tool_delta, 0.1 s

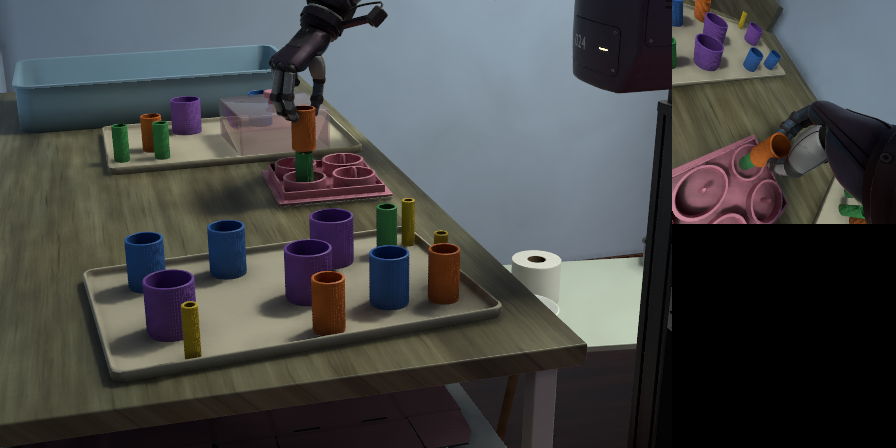R -56 345 1419, 0 100 -2, -74 -1 -67, 28, tips 12 17 104, 20 58 105, 6 57 105, -8 36 47, -18 35 42. Base. Camera 475, -1 34 94, 100 2 0

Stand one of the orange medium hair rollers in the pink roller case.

R500500505500500500485t501513497i499493499m500494498r500499501l500500500 B500500500
